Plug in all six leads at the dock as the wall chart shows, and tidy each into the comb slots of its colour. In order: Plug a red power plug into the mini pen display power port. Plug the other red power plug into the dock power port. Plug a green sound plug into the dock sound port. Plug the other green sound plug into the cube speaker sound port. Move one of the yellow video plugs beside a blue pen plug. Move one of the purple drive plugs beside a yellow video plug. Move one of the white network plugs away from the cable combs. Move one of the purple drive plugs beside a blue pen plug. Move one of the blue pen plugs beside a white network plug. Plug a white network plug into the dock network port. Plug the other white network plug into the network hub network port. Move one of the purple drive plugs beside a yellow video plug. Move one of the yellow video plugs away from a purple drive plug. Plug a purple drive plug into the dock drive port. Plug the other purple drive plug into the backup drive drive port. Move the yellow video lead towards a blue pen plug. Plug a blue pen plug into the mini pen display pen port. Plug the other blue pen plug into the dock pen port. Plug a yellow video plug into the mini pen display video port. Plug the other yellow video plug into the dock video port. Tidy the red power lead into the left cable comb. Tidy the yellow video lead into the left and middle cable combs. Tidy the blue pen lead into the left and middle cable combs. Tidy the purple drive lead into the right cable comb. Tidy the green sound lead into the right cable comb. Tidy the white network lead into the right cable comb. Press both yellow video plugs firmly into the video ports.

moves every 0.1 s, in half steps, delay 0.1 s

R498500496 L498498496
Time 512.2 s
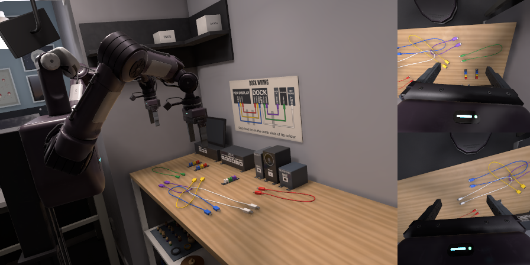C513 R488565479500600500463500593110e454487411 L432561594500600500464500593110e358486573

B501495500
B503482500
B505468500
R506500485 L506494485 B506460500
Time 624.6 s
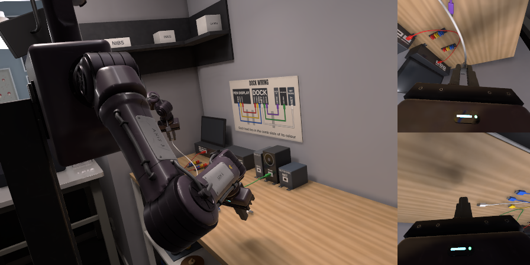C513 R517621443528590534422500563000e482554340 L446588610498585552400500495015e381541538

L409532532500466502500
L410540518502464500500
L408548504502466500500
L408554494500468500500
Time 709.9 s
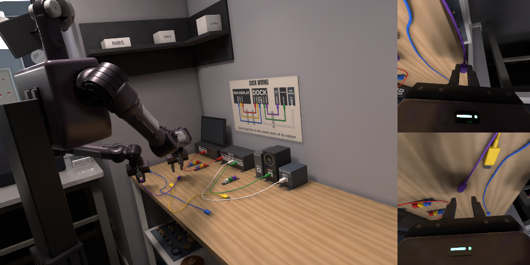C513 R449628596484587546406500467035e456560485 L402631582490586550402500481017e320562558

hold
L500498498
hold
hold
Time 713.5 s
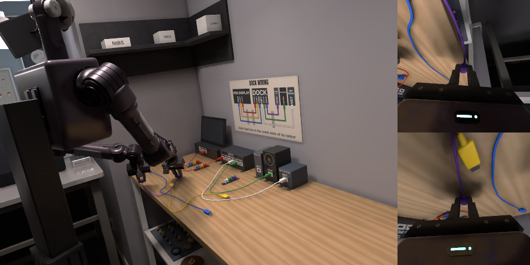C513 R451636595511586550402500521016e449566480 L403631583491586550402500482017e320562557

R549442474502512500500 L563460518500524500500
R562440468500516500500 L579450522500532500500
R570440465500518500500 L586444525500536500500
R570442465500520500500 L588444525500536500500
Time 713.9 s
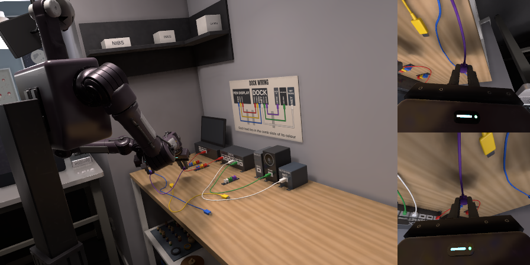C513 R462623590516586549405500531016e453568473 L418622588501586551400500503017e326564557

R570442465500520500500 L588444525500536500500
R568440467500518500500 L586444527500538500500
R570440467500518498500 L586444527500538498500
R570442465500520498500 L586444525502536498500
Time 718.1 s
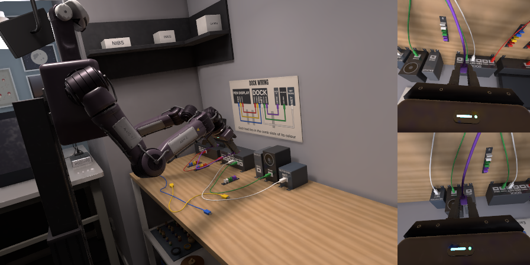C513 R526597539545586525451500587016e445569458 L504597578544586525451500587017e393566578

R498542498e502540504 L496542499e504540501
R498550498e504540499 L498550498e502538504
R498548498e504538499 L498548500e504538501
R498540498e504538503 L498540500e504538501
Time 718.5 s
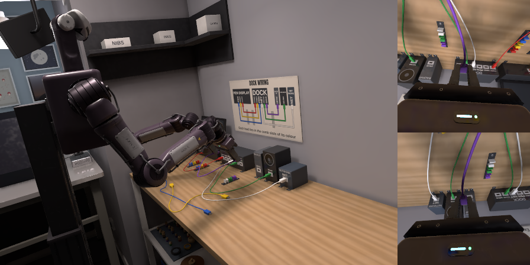C513 R526608539545586525451500587016e444577457 L504608578544586525451500587017e393574579

R498534498e505538505 L498536498e506538499
R498536498e505538505 L498536498e506538499
R498534500e503538506 L498534498e506538497
R498524500e503536510 L498524498e507538495
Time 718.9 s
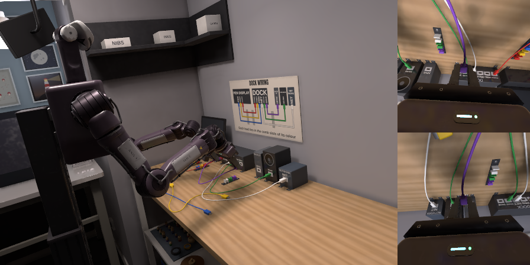C513 R526616539545586525451500587016e445586457 L504616578544586525451500587017e393583579

R498508498
hold
hold
hold
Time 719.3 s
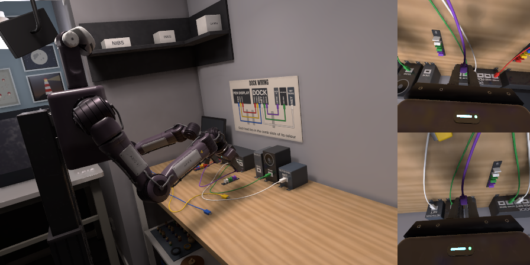C513 R526618539545586525451500587016e444591458 L504618578544586525451500587017e393588578

hold
hold
L498498500
R500498500 L498498500
R506504501 L508504503
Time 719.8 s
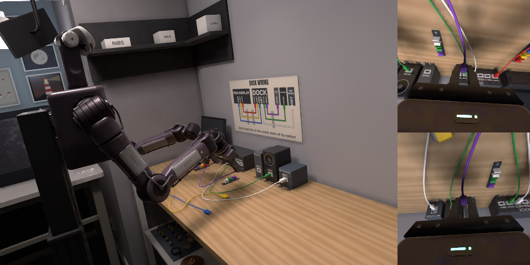C513 R526618539545586525451500587016e444591458 L504619578544586525451500587017e393588578

R515510504 L521512507
R531520508 L542524513
R548530510 L559536519
R554532513 L569538521
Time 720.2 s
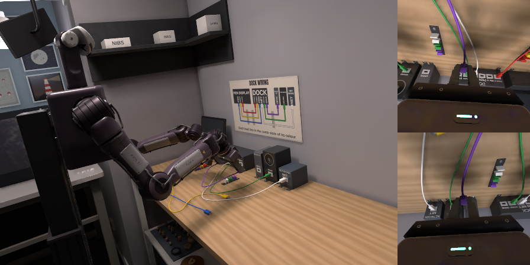C513 R530621540545586525451500587016e447590459 L509622580544586525451500587017e397585579

R552530515 L567534522
R544522514 L555524521502498498500
R534512514 L541514519
R521504509 L524504511
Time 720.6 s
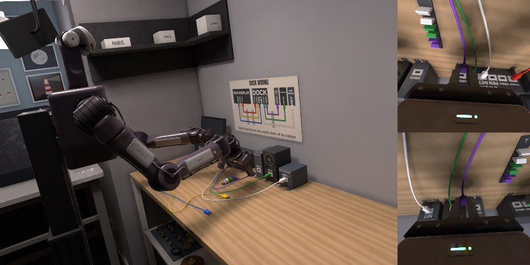C513 R542628543545586525451500587016e455584464 L524630585544586525450500587017e410577579

R513502506 L511500507
L504500501
hold
hold
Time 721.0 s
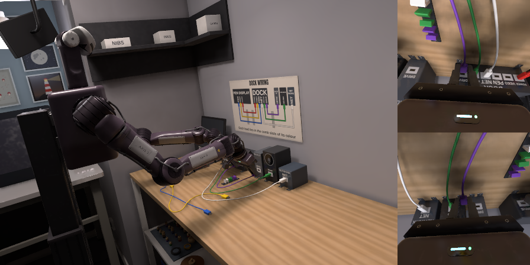C513 R546629545545586525451500587016e457582467 L528631587544586526450500587017e414574577

hold
L498498502
L500498502498502500500
L504496503
L509496505
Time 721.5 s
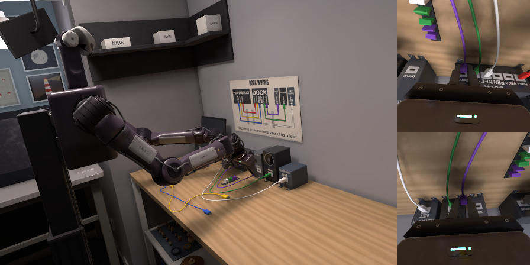C513 R546629545545586525451500587016e457582467 L529631587544586525451500587017e415573577

L511496507500500502500
L513496508498500502500
L515496510
L518496512501500496500
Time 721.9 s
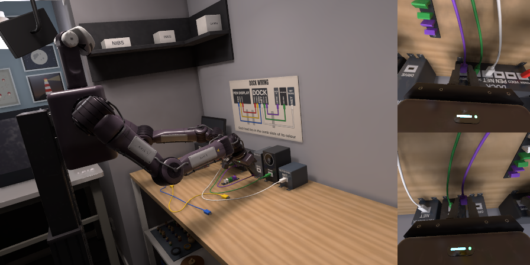C513 R546629545545585525451500587016e457582467 L531631588542587524451500587017e418570576

L516498512508498485500
L516500512513498474500
L516498512504500487500
L516494512495500507500
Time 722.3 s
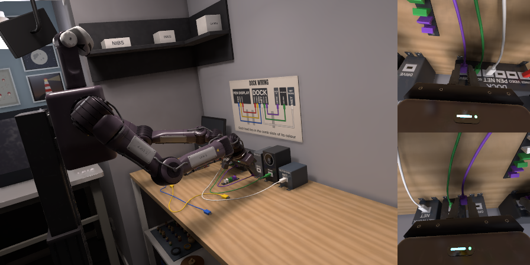C513 R545629545545585525451500587016e457581467 L532631589548583528451499587017e416572577

L515494510495498507500
hold
L513496510501500494500
hold
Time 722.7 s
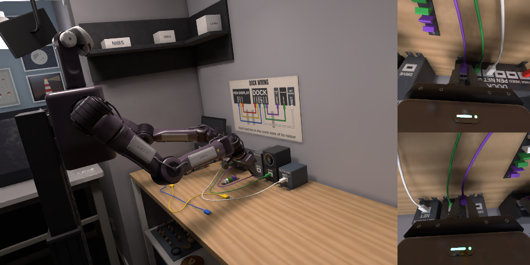C513 R545629545545585525451500587016e458581467 L532631589543587525451500587017e420569575

hold
L509496507501500496500
L504496503
L498496500
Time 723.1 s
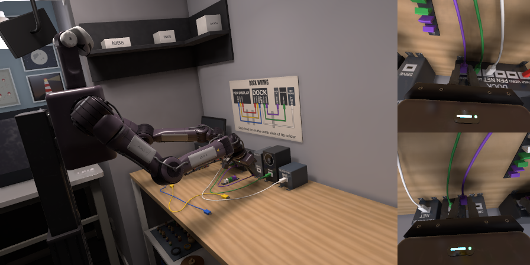C513 R546629545545586525451500587016e458581467 L532631589543587525451500587017e419569576

L494496499500500498500
hold
L494496499
hold
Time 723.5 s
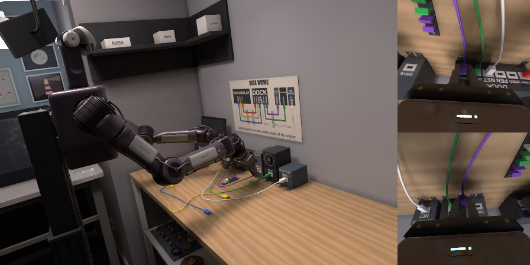C513 R546630545545586525451500587016e457582467 L532631589544586525451500587017e418571576

hold
L498496500
L500496502500500500510
L500496502500500500506
hold
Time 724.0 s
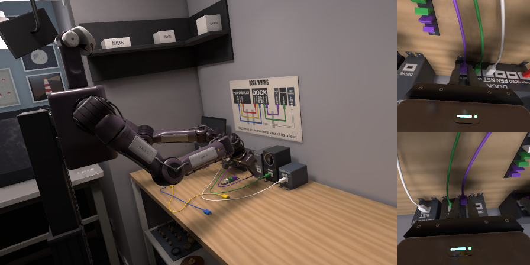C513 R546629545545586525451500587016e457582467 L532631589544586524451500587017e418570576

hold
L496498499
L492490497
L487482496
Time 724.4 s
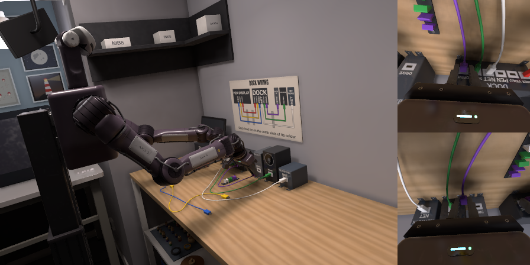C513 R546629545545586525451500587016e457582467 L532631589544586524451500587023e418570576

R497498504 L477474495
R496500513 L463468495
R489500526 L446470503
R486502536 L433474511e450532523
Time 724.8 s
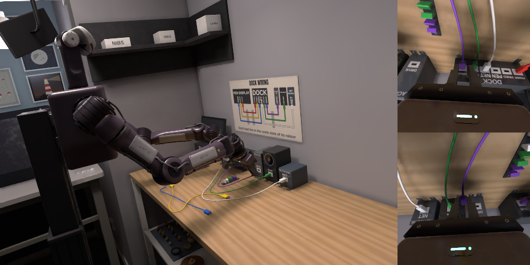C513 R546630547545586525451500587016e457581468 L528625588544586525451500587023e413574578

R491504539 L435482514
R499502536 L445486513
R505500524 L467492506
R507498511 L486496502
